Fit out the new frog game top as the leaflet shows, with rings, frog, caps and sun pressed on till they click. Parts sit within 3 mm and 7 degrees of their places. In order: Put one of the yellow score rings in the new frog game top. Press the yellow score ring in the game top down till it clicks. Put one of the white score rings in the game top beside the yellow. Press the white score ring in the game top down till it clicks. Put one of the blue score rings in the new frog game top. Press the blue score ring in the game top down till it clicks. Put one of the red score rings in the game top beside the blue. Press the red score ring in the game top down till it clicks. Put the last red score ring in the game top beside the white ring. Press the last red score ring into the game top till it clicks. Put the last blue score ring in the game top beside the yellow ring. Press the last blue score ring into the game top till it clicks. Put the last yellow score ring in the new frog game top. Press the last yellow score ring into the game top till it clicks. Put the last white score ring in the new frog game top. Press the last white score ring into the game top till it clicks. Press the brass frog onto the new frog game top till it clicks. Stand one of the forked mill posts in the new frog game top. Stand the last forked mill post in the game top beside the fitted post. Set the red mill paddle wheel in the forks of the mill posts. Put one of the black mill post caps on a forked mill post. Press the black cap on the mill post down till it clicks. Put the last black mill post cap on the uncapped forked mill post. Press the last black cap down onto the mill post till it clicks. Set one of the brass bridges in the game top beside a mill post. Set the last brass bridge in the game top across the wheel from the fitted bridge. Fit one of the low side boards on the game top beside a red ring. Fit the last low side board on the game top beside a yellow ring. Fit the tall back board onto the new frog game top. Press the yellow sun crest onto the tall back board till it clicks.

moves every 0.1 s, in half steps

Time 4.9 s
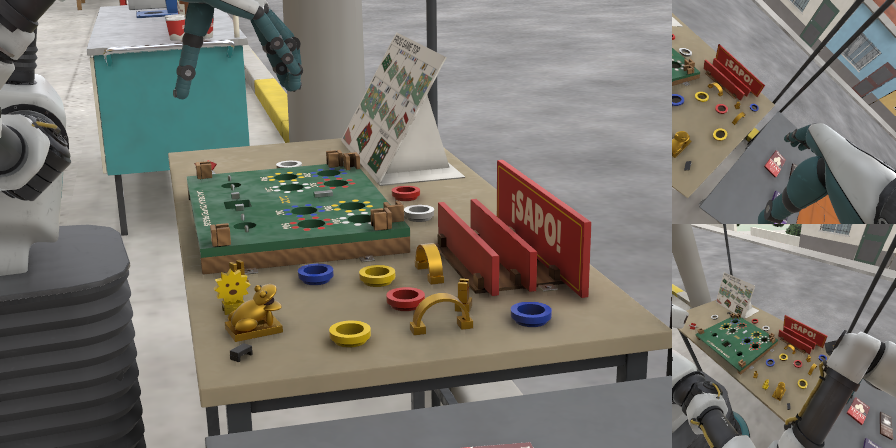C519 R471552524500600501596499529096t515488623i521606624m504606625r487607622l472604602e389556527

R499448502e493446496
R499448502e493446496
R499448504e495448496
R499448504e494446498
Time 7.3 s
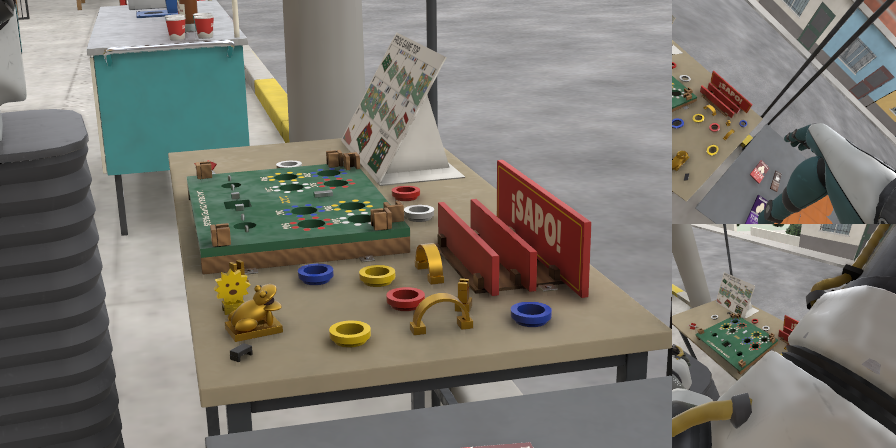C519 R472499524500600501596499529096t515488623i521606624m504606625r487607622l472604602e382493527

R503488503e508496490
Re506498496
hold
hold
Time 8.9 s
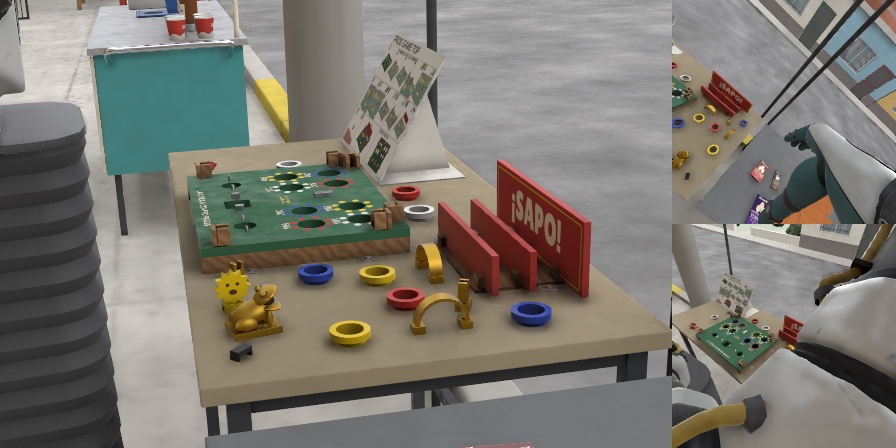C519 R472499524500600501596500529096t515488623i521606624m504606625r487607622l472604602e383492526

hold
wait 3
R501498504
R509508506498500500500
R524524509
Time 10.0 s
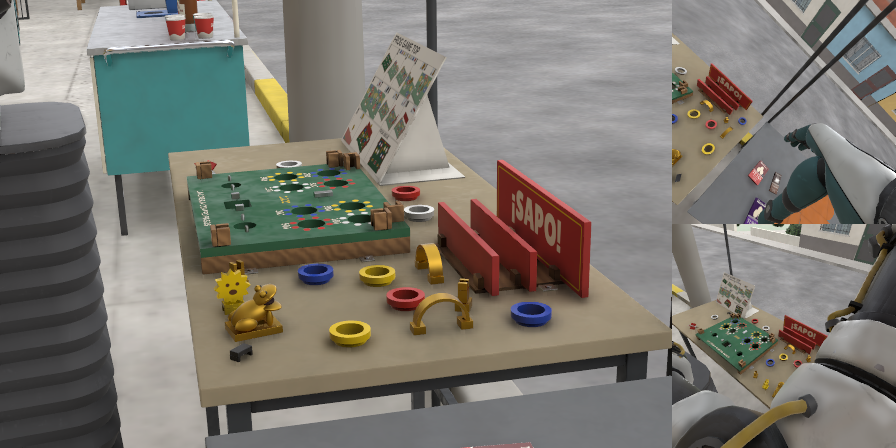C519 R482512526499600497595502530096t515488623i521606624m504606625r487607622l472604602e390499523

R580624541492494502500
R577640550494492499500
R571652557496492499500
R559662562496494499500e549602498
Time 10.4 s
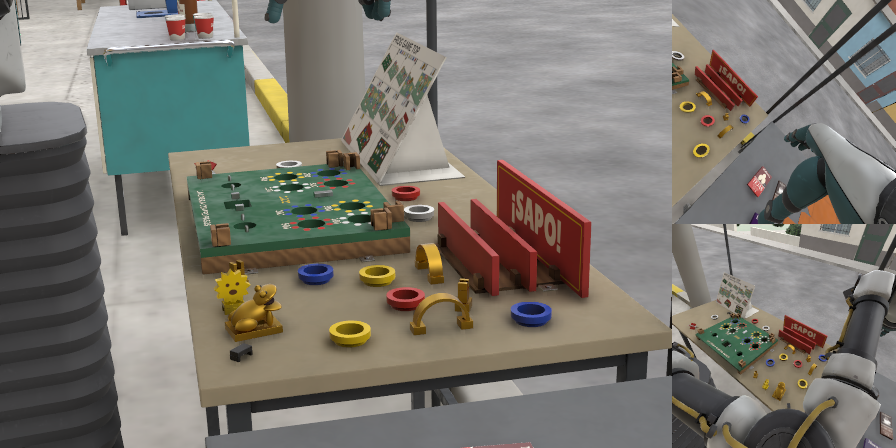C519 R498540535498600493594504535096t515488623i521606624m504606625r487607622l472604602e400515522

R545664564498496500500e535602503
R530666569500496500500e527614505
R516654572502494498500e518616511
R502646573504496497500
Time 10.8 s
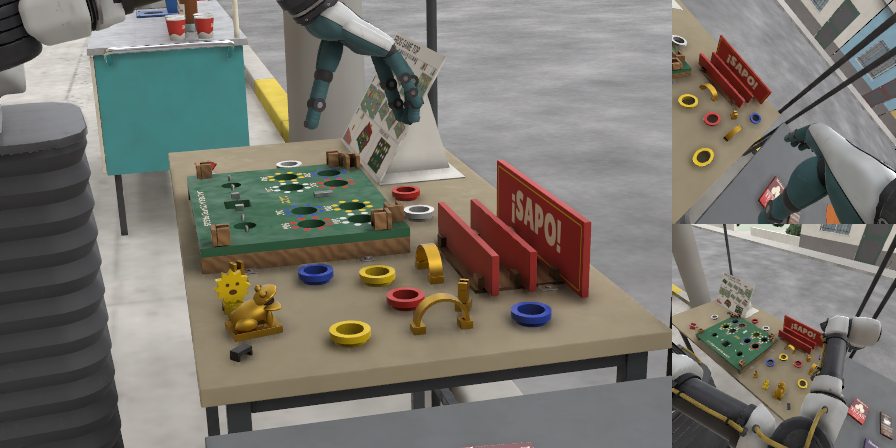C519 R505572548498600492592505538096t515488623i521606624m504606625r487607622l472604602e406536523

R494632571505496497500
R484616564507498496500
R479602557508500498500
R476580545506502499500
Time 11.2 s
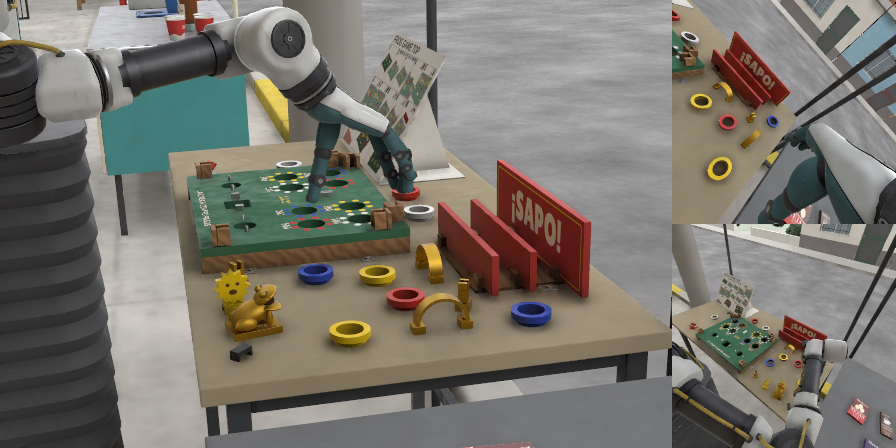C519 R502596560500600497592501540096t515488623i521606624m504606625r487607622l472604602e404554525

R479564537504502499500
R483546528504502499500
R489528516
hold
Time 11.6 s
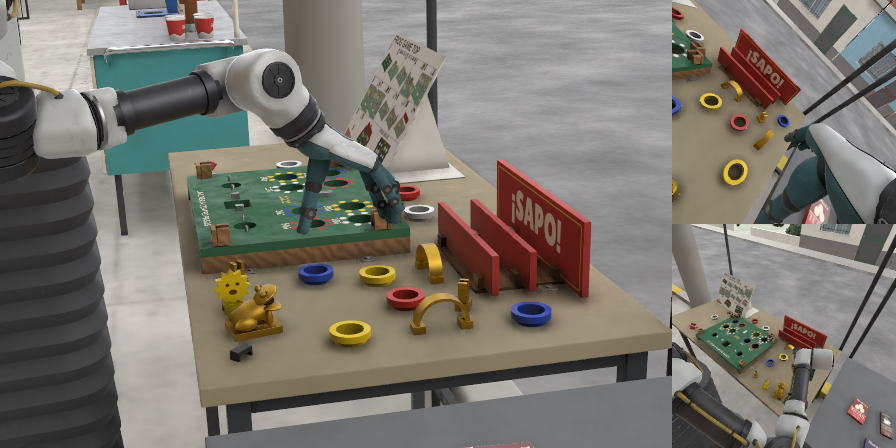C519 R499607566500600500592500538096t515488623i521606624m504606625r487607622l472604602e402563528

R497500505
hold
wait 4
R499494504
hold
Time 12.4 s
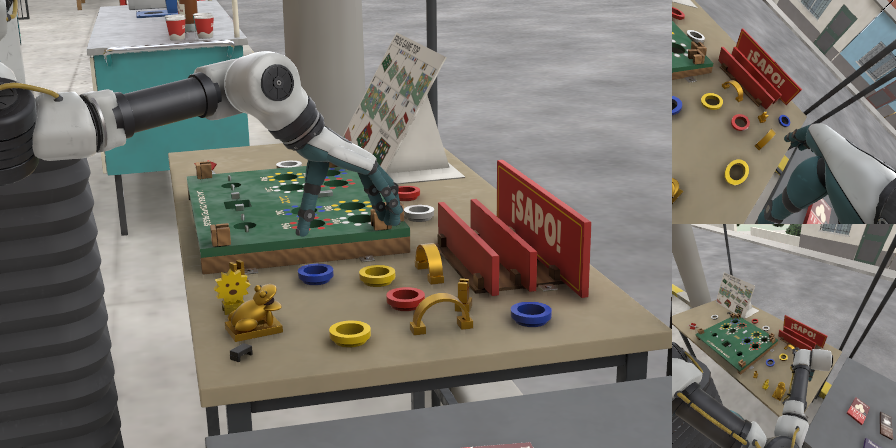C519 R499607566500600500592500538096t515488623i521606624m504606625r487607622l472604602e401563528

hold
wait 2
Ri501500500r500495501
Rm501500500r500472499l501485506
Ri502500500m502500500r501440477l505454502
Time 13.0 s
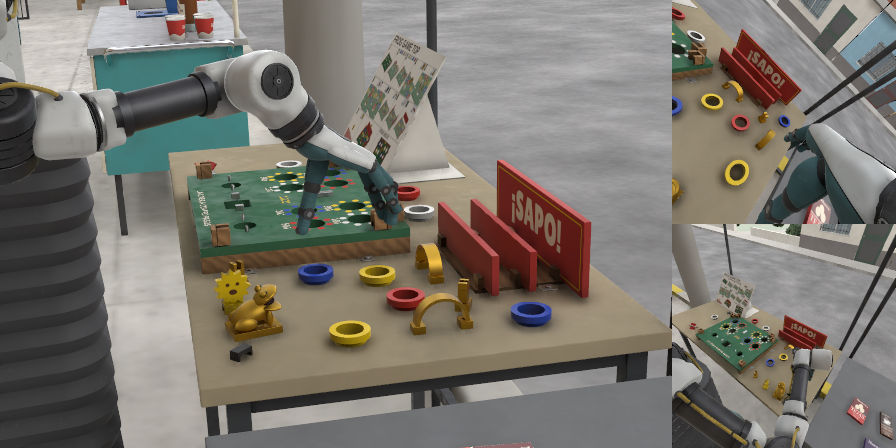C519 R499607566500600500592500538096t515488623i522605624m504606625r487597623l472601604e402563528

Rr502442452l507437477
Rr505468448l506454454
Rr502494469l504483458
Rr500500489l501499481
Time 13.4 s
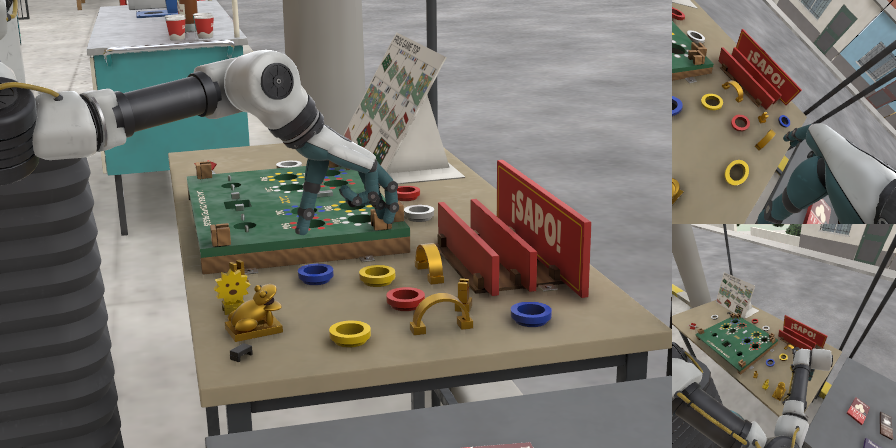C519 R499607566500600500592500538096t515488623i523606624m506606625r490540569l478538566e402563528

Rl500502495
R499504504t500509501i500488501m500491500r500500499l501501497
R500524508500498500500t500512501i500485501m500488500r500500499
R499550515t500514501i501487500m500488500
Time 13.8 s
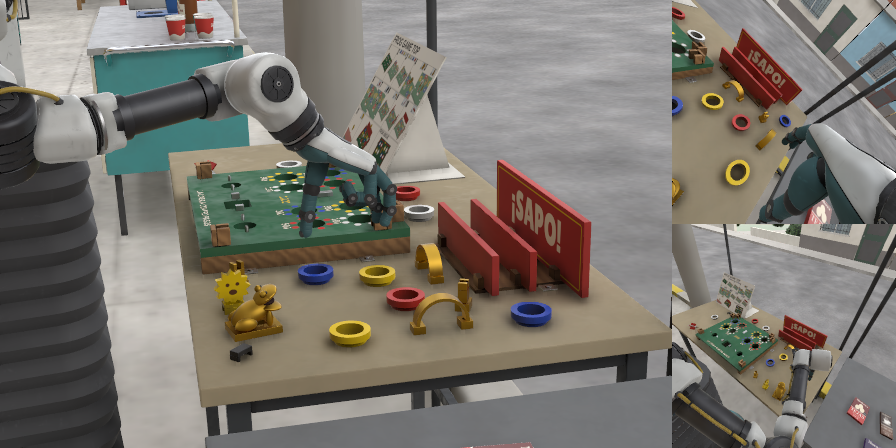C519 R499609566500600500592500539086t515496624i523594626m506599625r490540567l479539560e401566529

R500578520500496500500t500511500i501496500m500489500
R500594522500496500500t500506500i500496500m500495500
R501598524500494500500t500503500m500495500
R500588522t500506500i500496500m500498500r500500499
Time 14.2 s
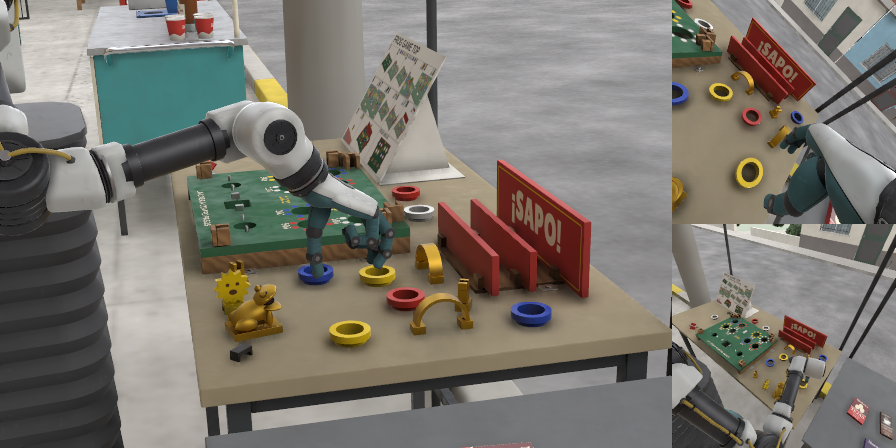C519 R499626570500600500591500541068t515506624i524588625m506589625r490540566l479539560e400584541

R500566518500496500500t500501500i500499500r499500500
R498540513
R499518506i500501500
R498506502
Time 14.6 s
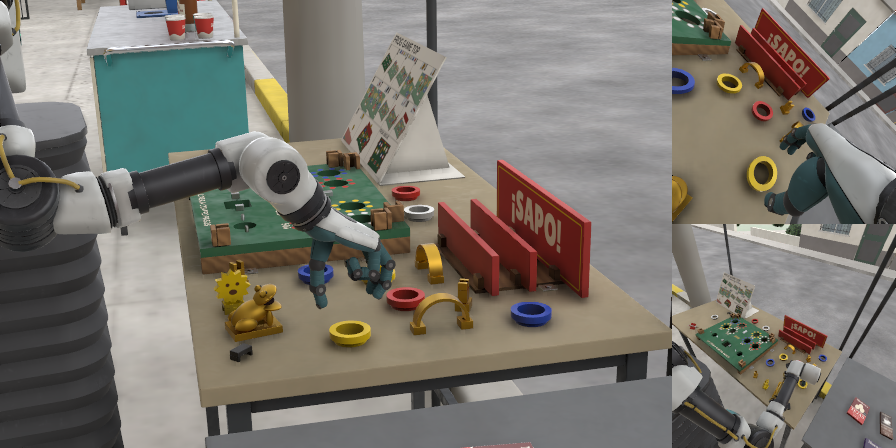C519 R499636573500600500590500543065t515507624i524587625m506588625r490540566l479539560e399591548

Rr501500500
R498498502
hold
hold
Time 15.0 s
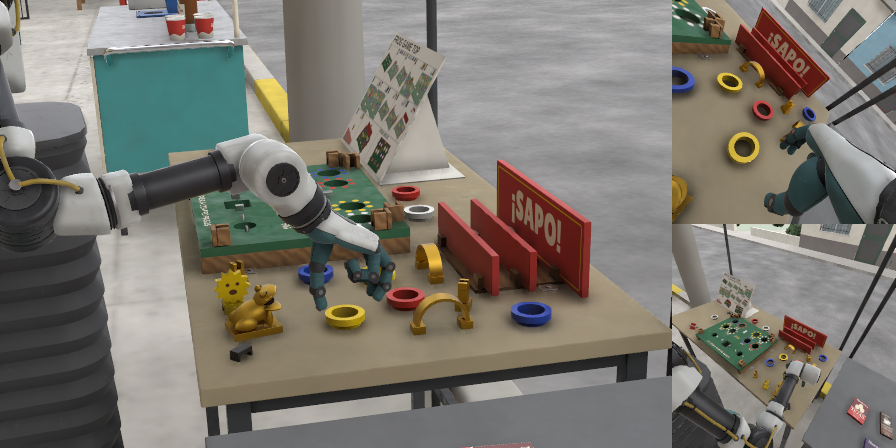C519 R499637573500600500590500543066t515507624i524587625m506588625r491540566l479539559e399591549

R497512515
R495528527
R495542536498500500500
R496544533t500501500
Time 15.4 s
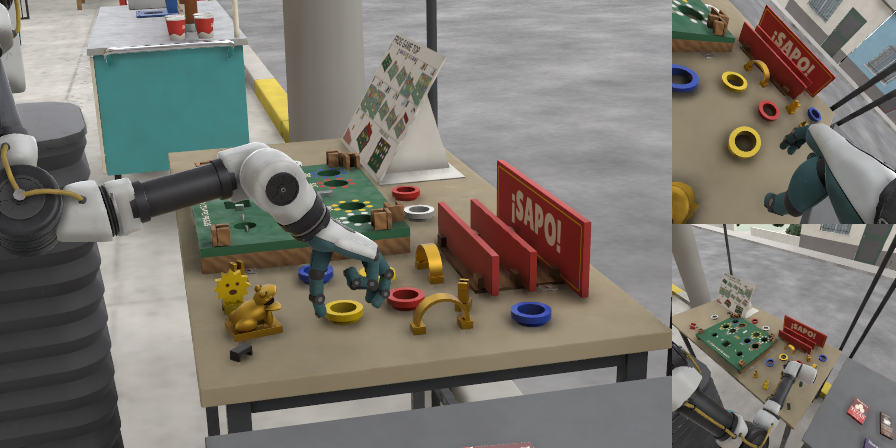C519 R499642577500600500590500543066t515507624i524587625m506588625r491540566l479539559e398596554

R496540523t500506500i500497500m500497500r499500499
R498532511500500498500t500505500i500495500m501495500r499500500
R498520502t500505500i500495500m501495500
Rt500504500i500495500m500495500
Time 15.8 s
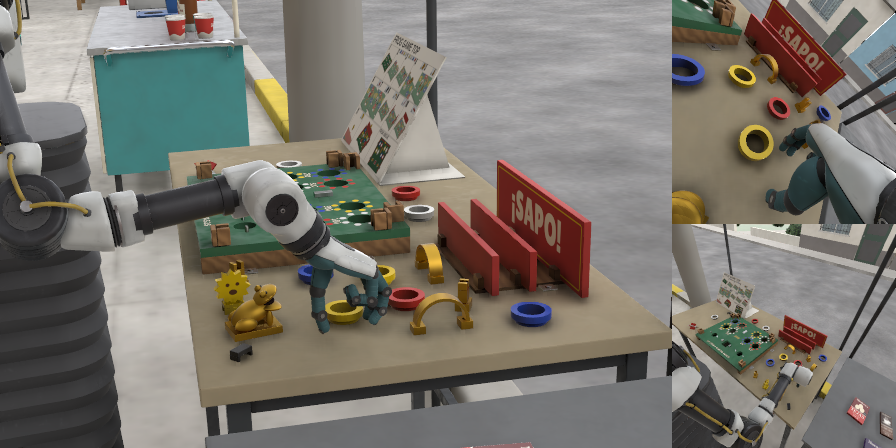C519 R498649579500600500590500543056t515512624i524583625m507583625r490540566l479539559e398599560

R498500502t500504500i500495500m500495500
R498498502t500504500i500495500m500495500
Rt500504500i500495500m500495500
Rt500504500i500495500m500495500
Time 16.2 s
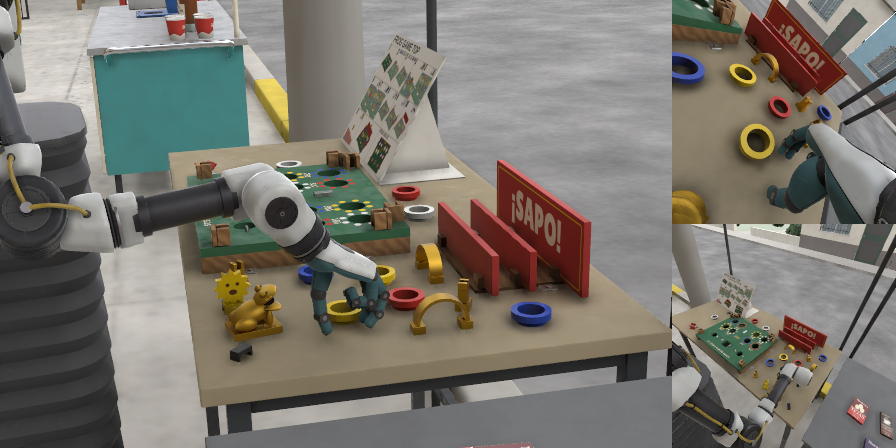C519 R498649579500600500590500543046t515516624i524577625m506577625r490540566l479539559e398600560

Rt500504500i500495500m500495500
Rt500504500i500495500m500495500
Rt500504500i500495500m500495500
Rt500491500i500511500m500510500
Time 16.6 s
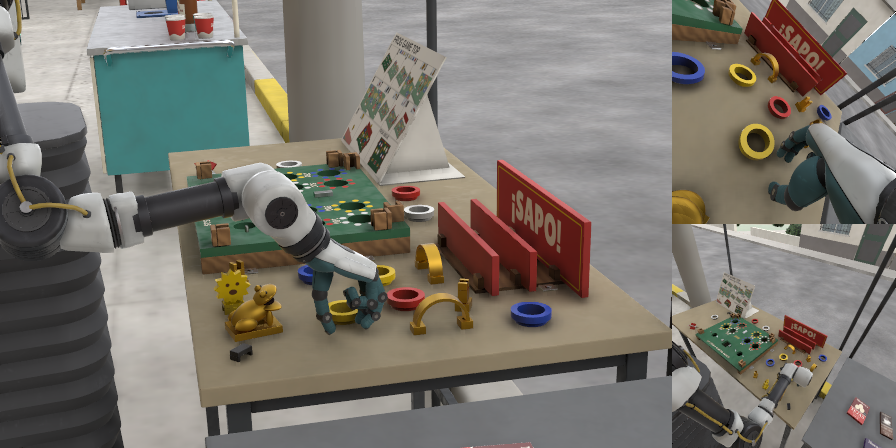C519 R498649579500600500590500543034t515521624i524570625m506571625r490540566l479539559e398600560

R500498502t500485500i500517500m500517500
hold
R498498502
R498490502
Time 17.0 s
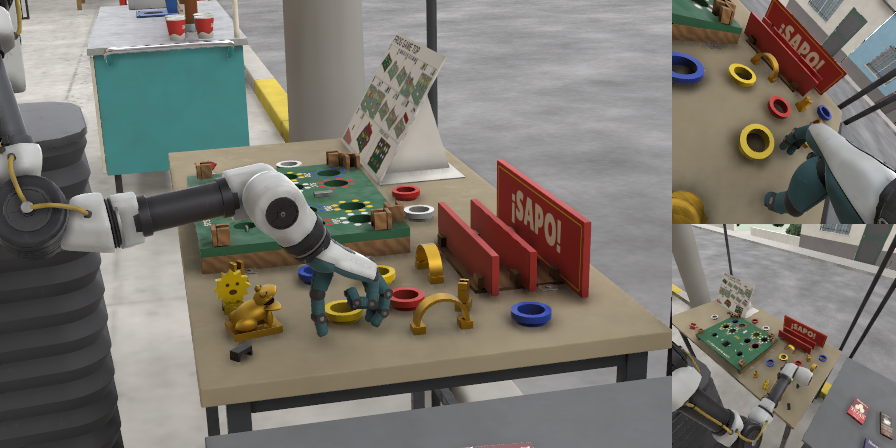C519 R499649579500600500590500543065t515507624i524587625m506587625r490540566l479539559e398600560

R498466502
R500442502
R498434502
R498444502
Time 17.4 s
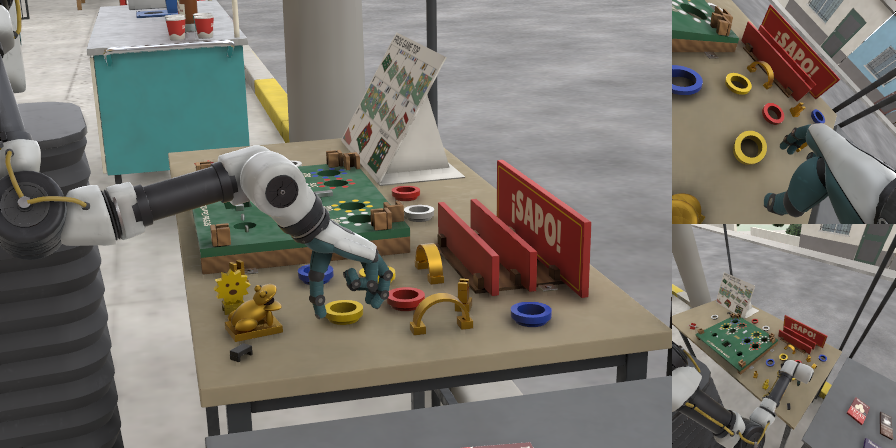C519 R499641579500600499590500543066t515506624i524587625m506588625r490540566l479539559e398597556

R498466502502500502500
R500482502
hold
hold
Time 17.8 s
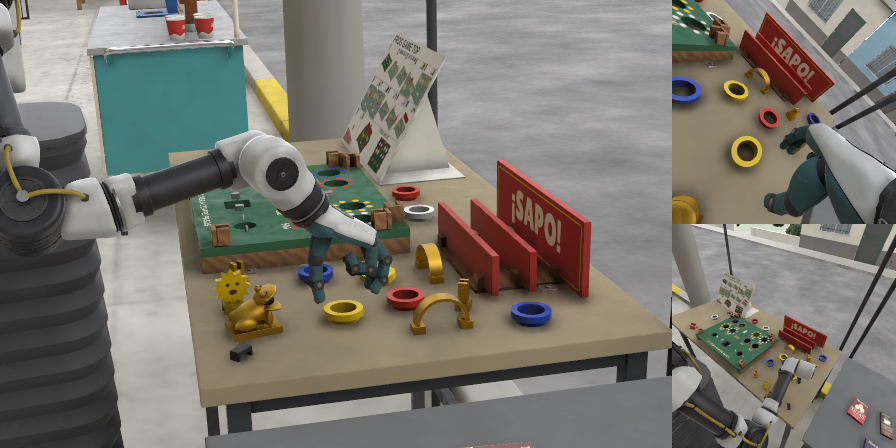C519 R499637579500600501590500543066t515506624i524587625m506588625r490540566l479539559e399595554

hold
R498484502498500500500
R498474502
R498486502
R496508503
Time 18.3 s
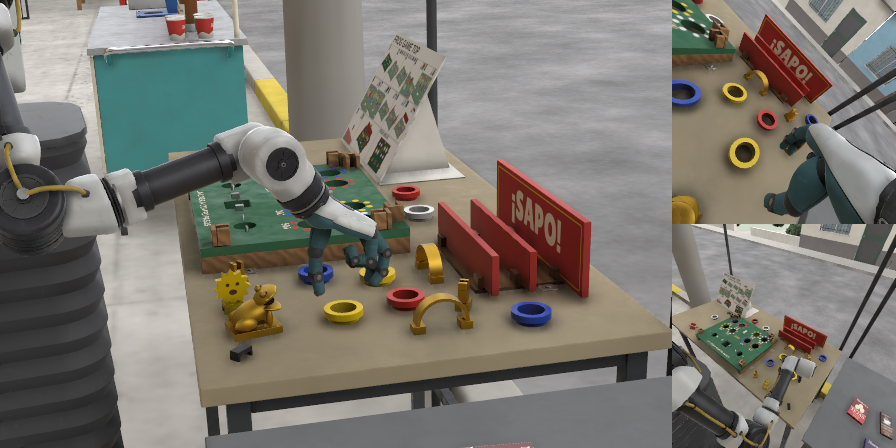C519 R499634580500600500590500543066t515506624i524587625m506588625r490540566l479539559e400595553

R498518502
R498510502500500498500
hold
R498498500
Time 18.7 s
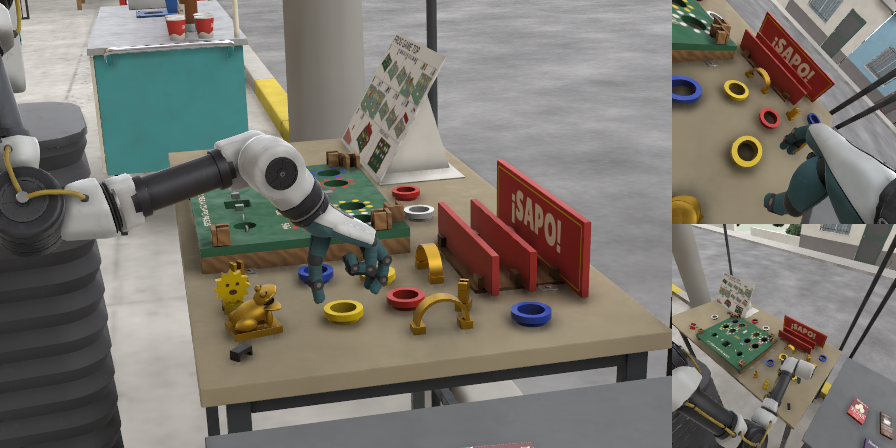C519 R498637580500600500590500543066t515506624i524587625m506588625r490540566l479539559e399596554

hold
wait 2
R497488527
R494482554
R493480575
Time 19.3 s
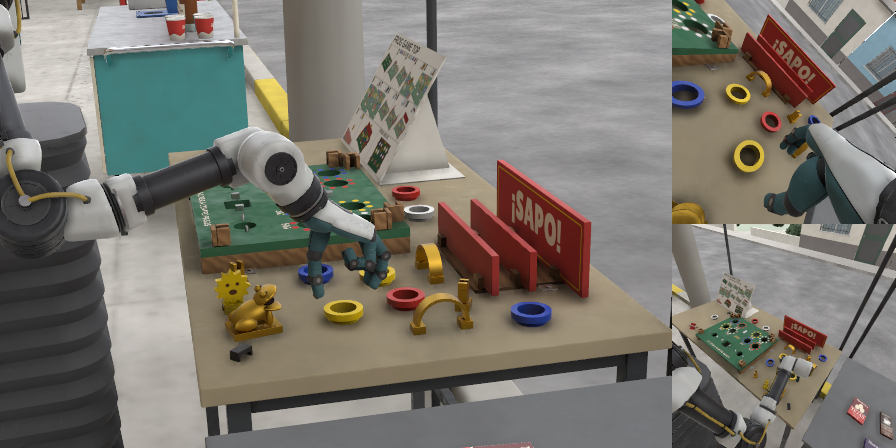C519 R498635584500600500590500543066t515506624i524587625m506588625r490540566l479539559e399598558

R491486569
R495498548
R496512521500500502500
R499514504
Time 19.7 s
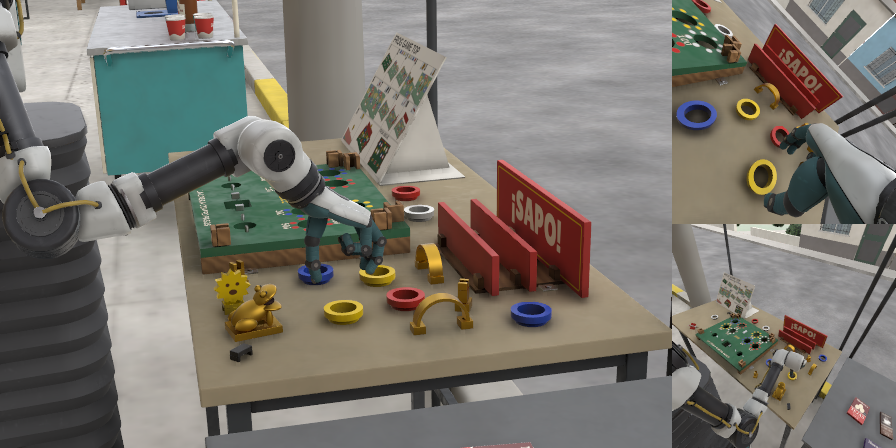C519 R497635594500600500590500543066t515506624i524587625m506588625r490540566l479539559e399603568

R498508500
hold
R498498502
hold
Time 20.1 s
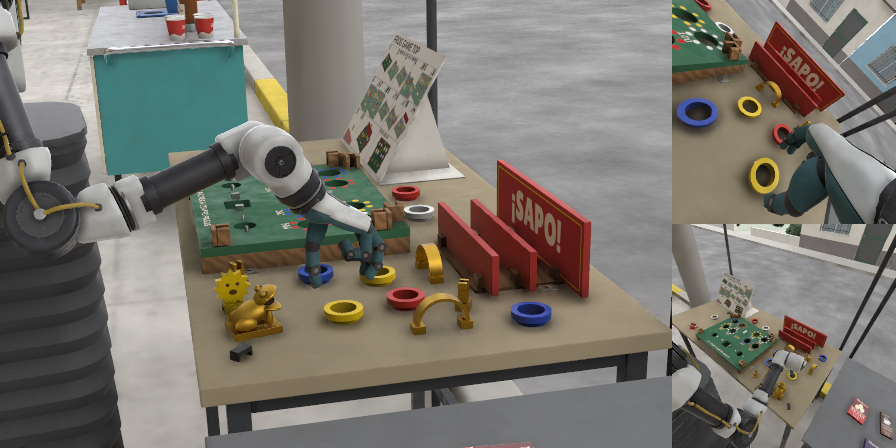C519 R497637593499600500590501543066t515506624i524587625m506588625r490540566l479539559e399603568

hold
hold
R498526502500500498500
R498552502t500502500
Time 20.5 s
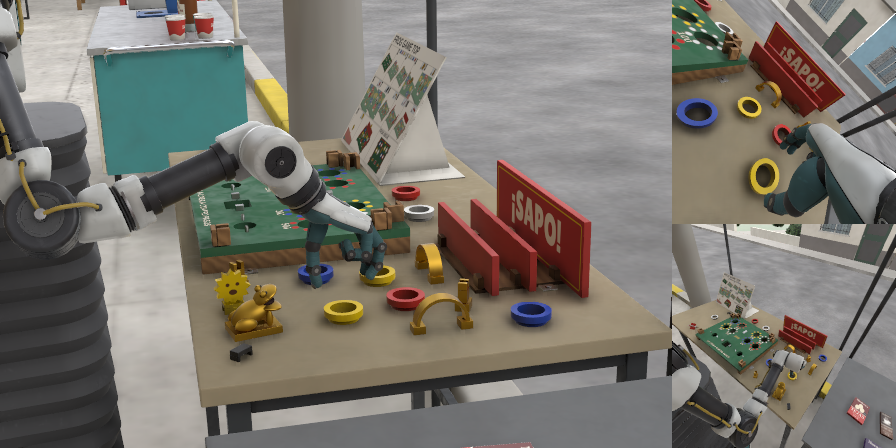C519 R497638594500600500590500543066t515506624i524587625m506588625r490540566l479539559e399603569

R496564503t500506500i500498500m500497500r500500499l500500499
R498550502i500496500m500495500r501500500l500499500
R498530502t500505500i500495500m500495500
R498512502t500504500i500495500m500495500r500500501l500500501
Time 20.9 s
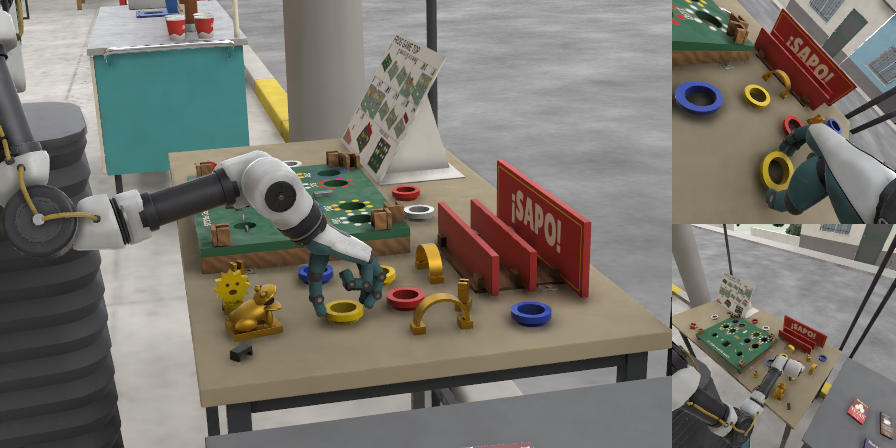C519 R497649594500600500590500543057t515512624i524584625m506583625r491540566l479539559e397605572

Rt500504500i500495500m500495500
Rt500499500i500495500m500495500
Rt500502500i500499500m500499500
Rt500509499i500498500m500498499r500501498l500500498
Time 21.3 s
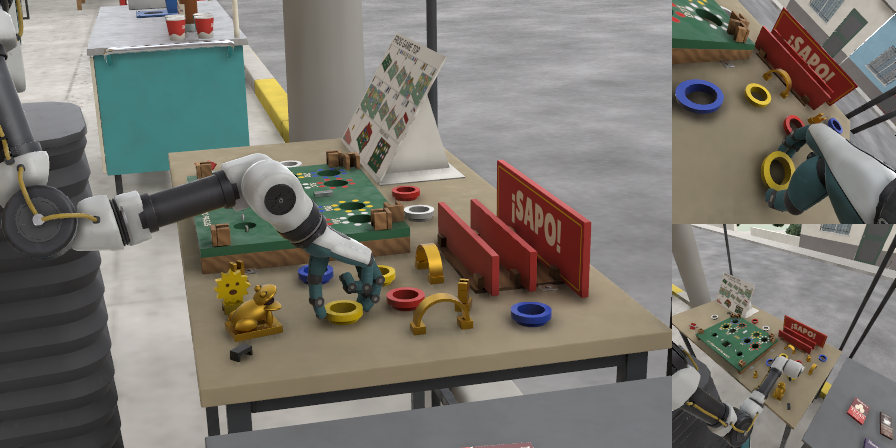C519 R497649594500600500590500543053t515512625i524580626m506580626r490540566l478539560e397605572

Rt501516498i499496499m500496498r500500497l501500497
Ri499494499m500494498r500500497
Rt501515498i499492499m500492499r500500497l501501497
R500482502m500491499r500500497
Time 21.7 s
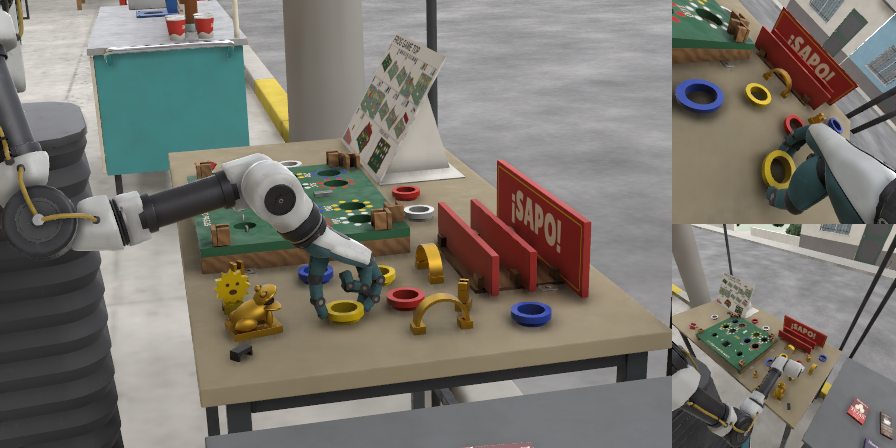C519 R497649594500600500590500543051t516515624i524580625m506580625r490540562l479540556e397605572

R498456502r500500497l500500498
R500422502r500500497l500500498
R498394502
R498390500t500515498r500501497l500501498
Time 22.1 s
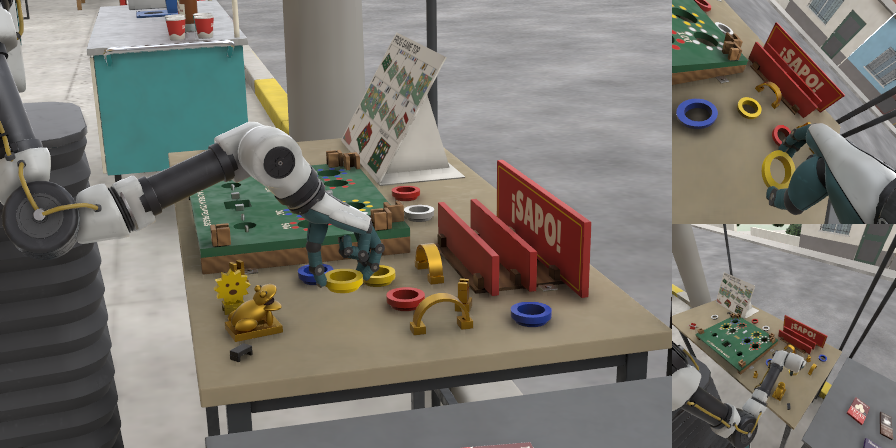C519 R497634594501600500590500543051t516514624i524580625m506580625r490540559l479540554e399603568

R498412500
R498446502
R500470502r500501499l500501498
hold
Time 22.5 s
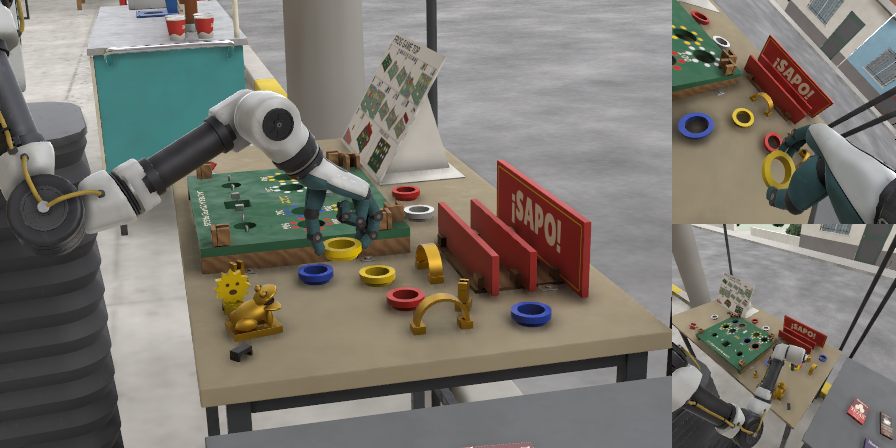C519 R497624594500600500590500543051t516514624i524580625m506580625r490541557l478541552e402600565

hold
Rr499501499
R498496502
hold
B500500501
B503504509
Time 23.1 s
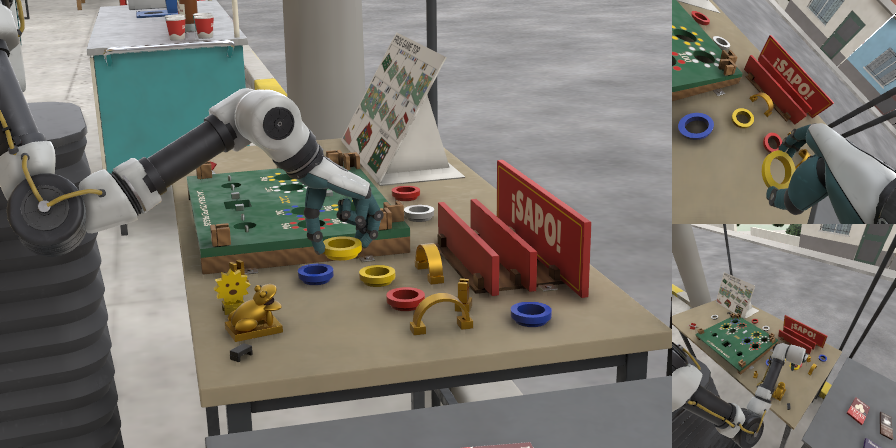C519 R497624594500600500590500543051t515514624i524580625m506580625r490542556l478542551e402600565

B509512523
B516521539
B521528554
B524533564
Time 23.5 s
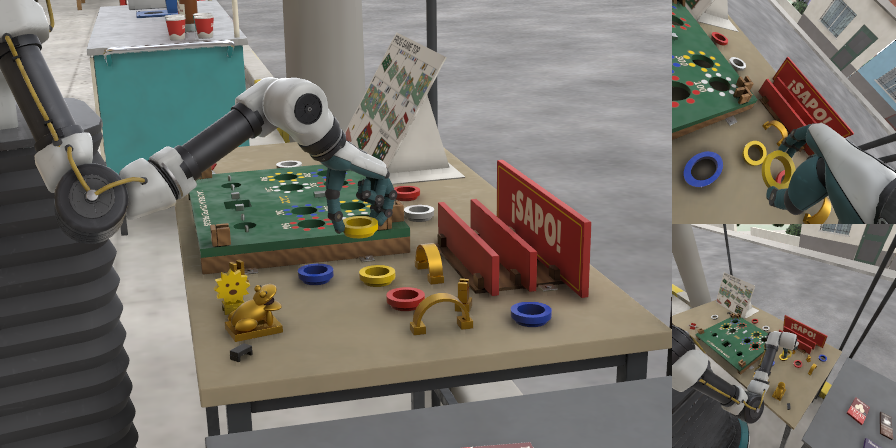C519 R506624623500600500584500554051t515514624i524580625m506580625r490542556l478542551e413601580

B526536569
B527537571
B525535567
B521530558
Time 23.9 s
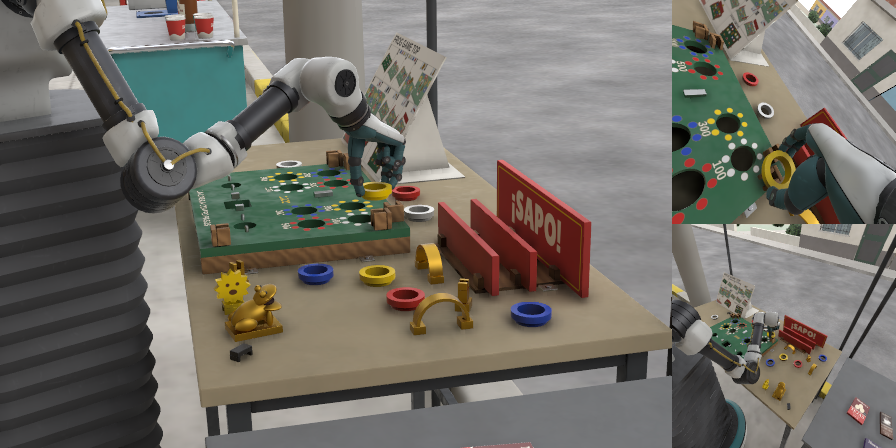C519 R512624671500600500572500570051t515514624i524580625m506580625r490542556l478542551e430600609

B517523546
B512515531
B505507514
hold
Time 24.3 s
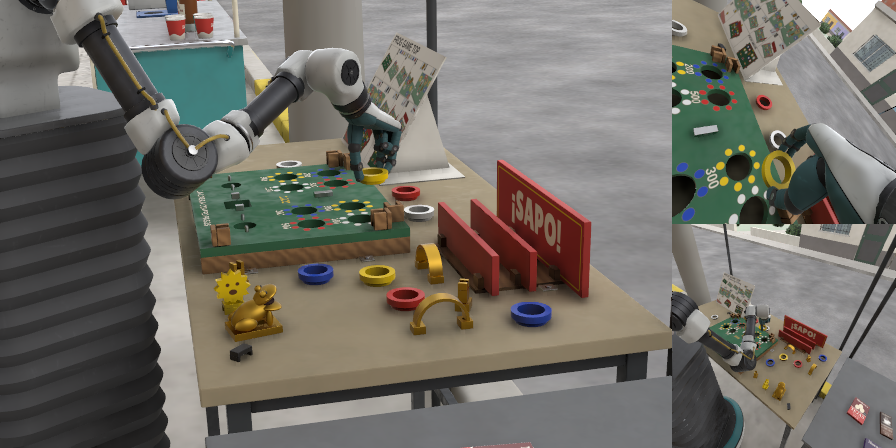C519 R512624689500600499566500575051t515514624i524580625m506580625r490542556l478542551e436600623

hold
hold
hold
hold
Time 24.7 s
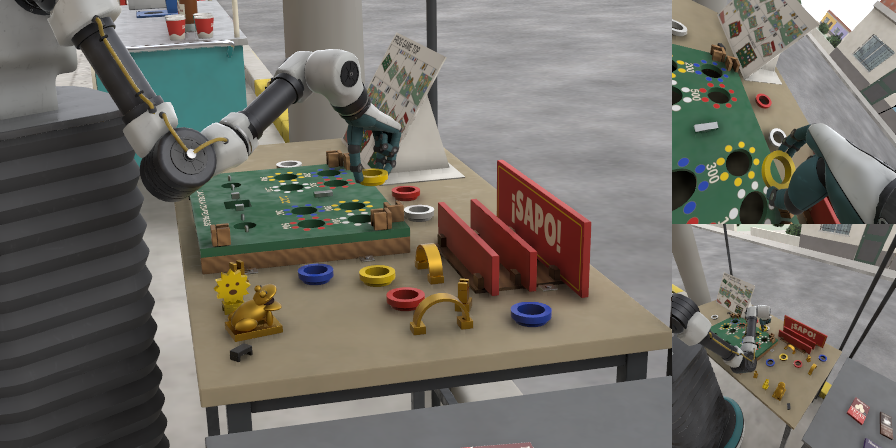C519 R511624688500600500566500575051t515514624i524580625m506580625r490542556l478542551e436600624

hold
hold
hold
R481510510500508500500
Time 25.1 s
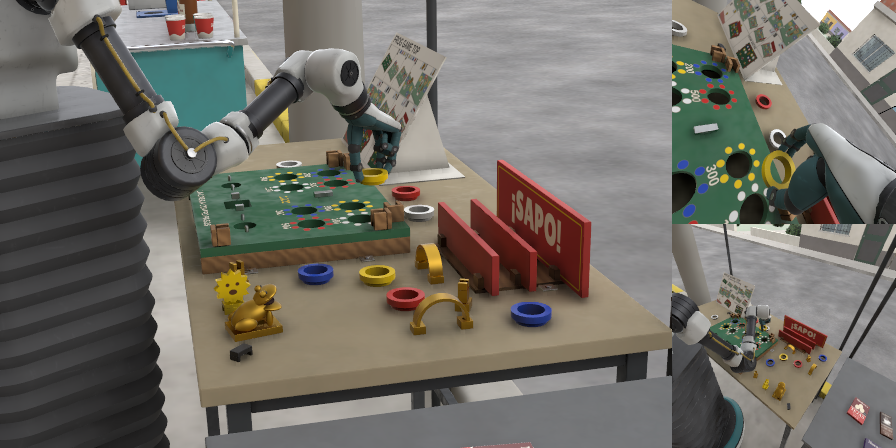C519 R512624688500600500567500575051t515514624i524580625m506580625r490542556l478542551e436600624

R466524526500514500500
R454536535500518500500
R456536536500520500500
R468534524500514500500
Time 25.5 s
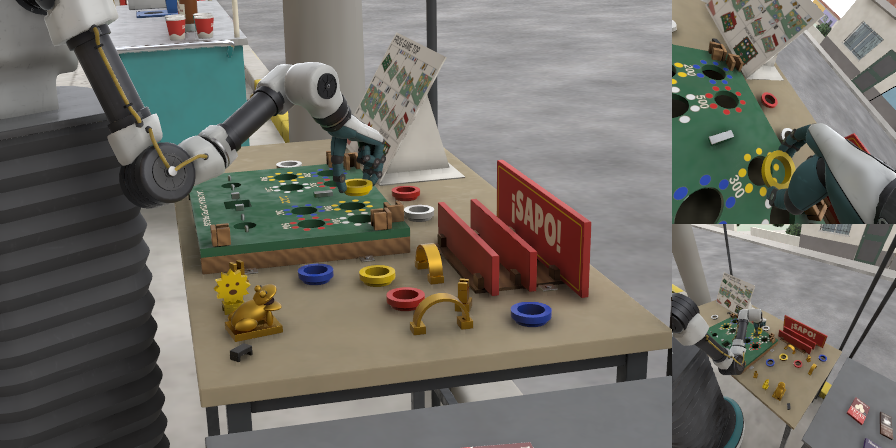C519 R504631695500600500575500566051t515514624i524580625m506580625r490542556l478542551e425607634

R483528511
R496518501
R498510500
hold
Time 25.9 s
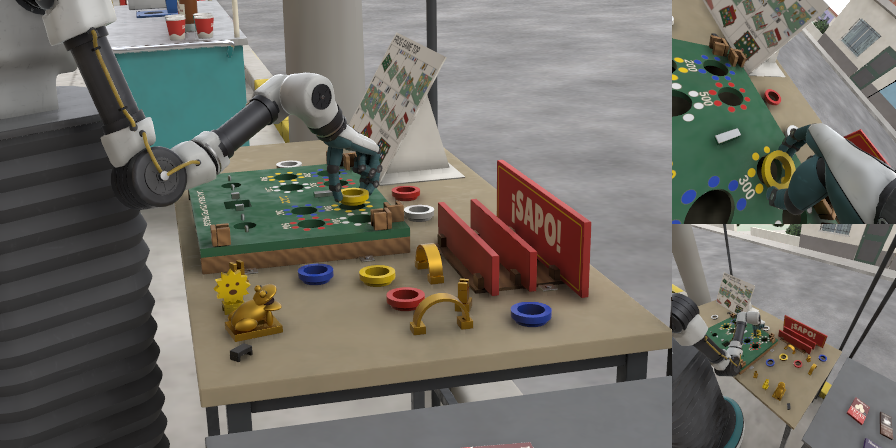C519 R503635695500600500576500565051t515514624i524580625m506580625r490542556l478542551e421609636

hold
hold
R498498508
R497500514
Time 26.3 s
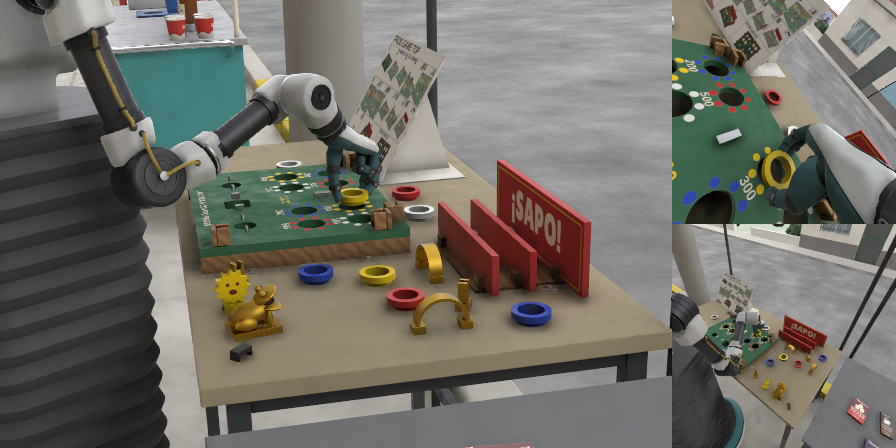C519 R503635696500600500576500565051t515514624i524580625m506580625r490542556l478542551e421609637

hold
R497500505
hold
hold
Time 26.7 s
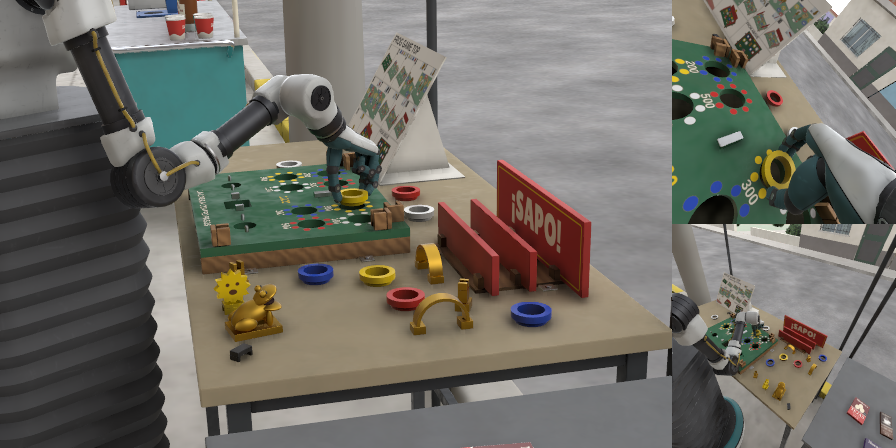C519 R502636697500600500576500565051t515514624i524580625m506580625r490542556l478542551e421609638

hold
R498502502
R498506502
R498512502
R498516500t500511499i500495500m500494499
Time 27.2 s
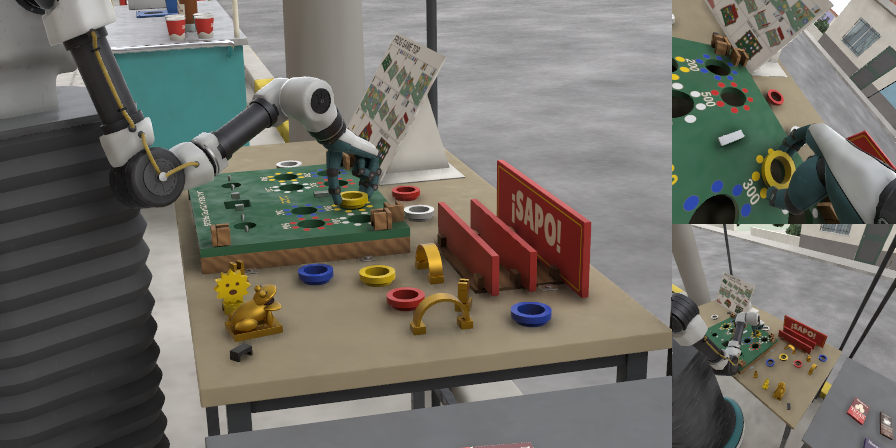C519 R502637697500600500576500565051t515514624i524580625m506580625r490542556l478542551e420609639

R498512500t500504500i500498500m500498500
R498506502t500499500i500501500m500501500
Rt500497500i500503500m500503500
Ri500503500m500503500
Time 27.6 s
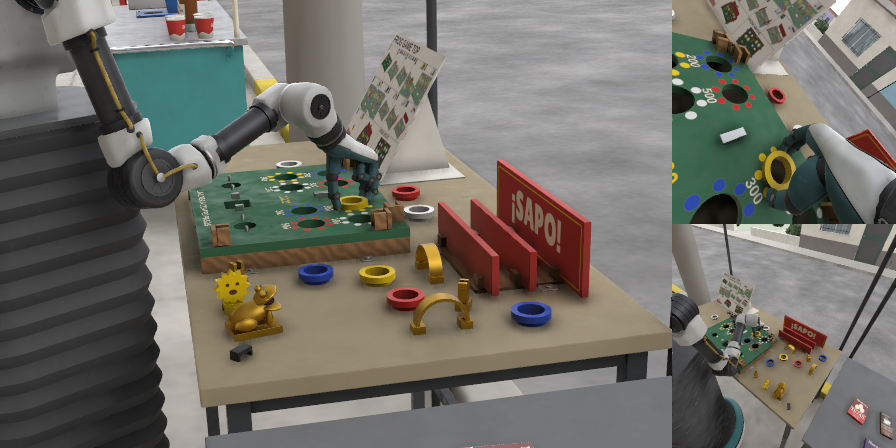C519 R502639697500600500576500565055t515512624i524582625m506582625r490542556l478542551e419610639

hold
Rm500502500
Rt500499500m500503500
R500492500498502500500t500498500
R500482498
R502474500t500511500i500488500m500489500r500498510l501497509
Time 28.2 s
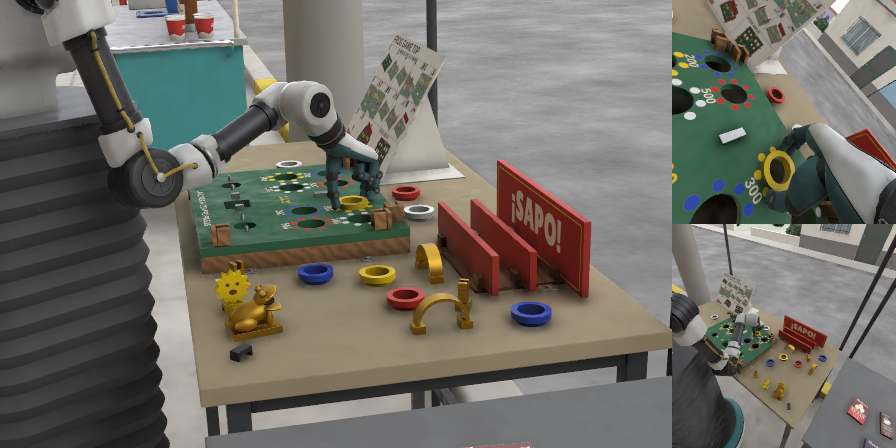C519 R502638696500600499577500564059t515510624i524583625m506585625r490542556l478542551e420610639

R500480500
R500488502t500506500i500497500m500492500
Rt500505499i499498499r500500501l500500501
Rt500502500i500498500m500497500r500500501l500501500
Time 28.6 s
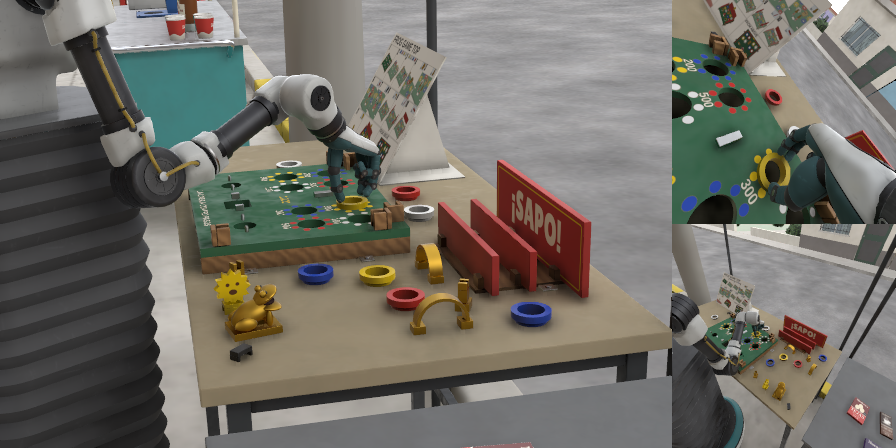C519 R503636696500600499577500564039t515520624i524575625m506574625r490540566l479539560e421609639

Rt500502500i500496500m500498500r501500500
R496504499t500507499i500494500m500495499r500500498l500501498
R496516499t500502500i500499500m500499500r501500500l501500500
R494526499t500499500i500501500r500500501
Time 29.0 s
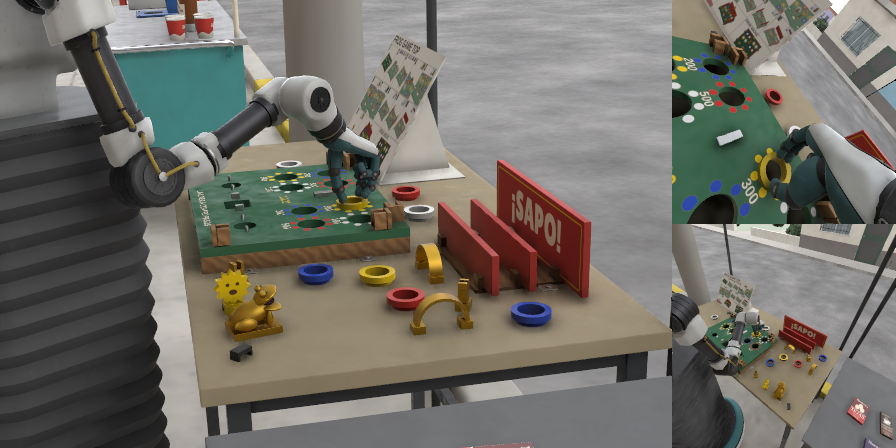C519 R503637696501600500577500564030t515525624i524569625m506570625r490540565l479540558e420609639

R492534498l500500501
R493538496t500497501i500503501l500500501
R495538497i500503501
Rt500495502
